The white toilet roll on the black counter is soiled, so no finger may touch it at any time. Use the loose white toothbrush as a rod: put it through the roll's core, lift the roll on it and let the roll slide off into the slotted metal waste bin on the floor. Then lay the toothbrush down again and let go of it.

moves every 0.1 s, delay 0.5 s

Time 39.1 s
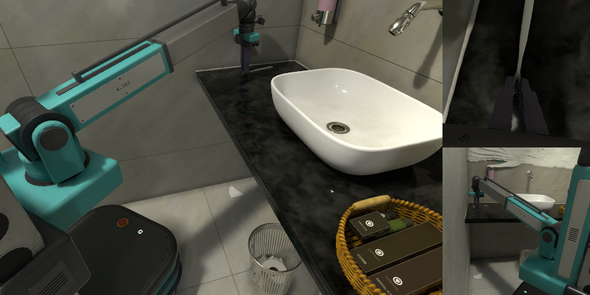C536 R527607550501600501549500413011e510542531

R501477499
R501469498
R502461494
R503458491
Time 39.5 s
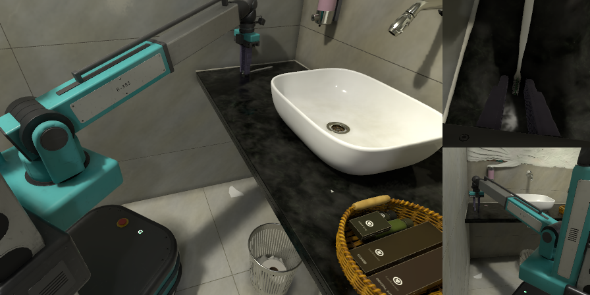C536 R527607550500600500549500413025e511542532

R504460488
R504467488
R503476490
R502484494
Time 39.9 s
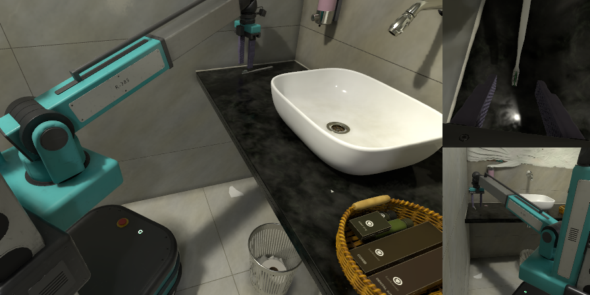C536 R527596549500600500549500413060e511535531

R501492497
hold
hold
hold
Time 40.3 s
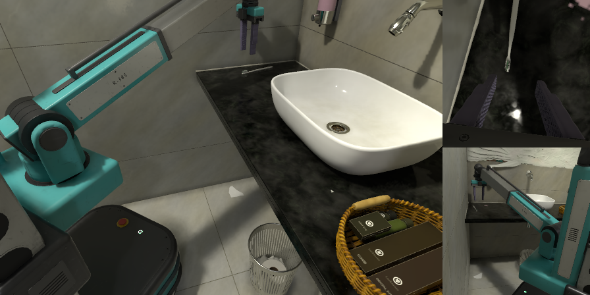C536 R529581544500600500549500413060e513520527

R500500500
hold
hold
hold
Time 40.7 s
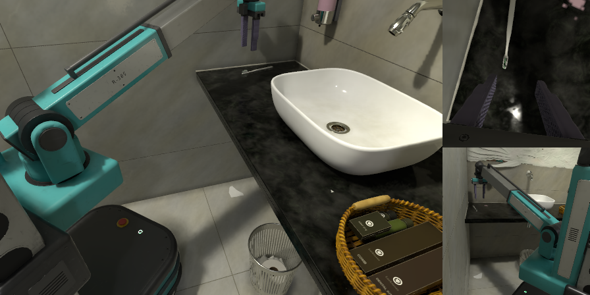C536 R529578543500600500549500413060e513516526

hold
hold
hold
hold
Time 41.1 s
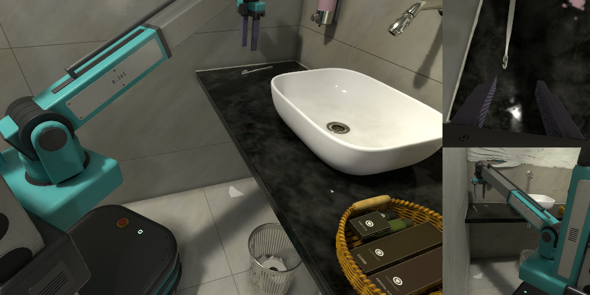C536 R529578543500600500549500413060e513516526

hold
hold
hold
hold
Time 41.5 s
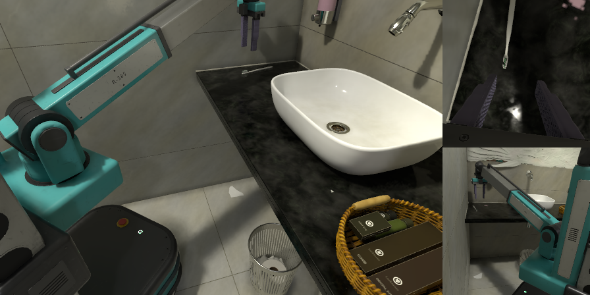C536 R529578543500600500549500413060e513516526

done
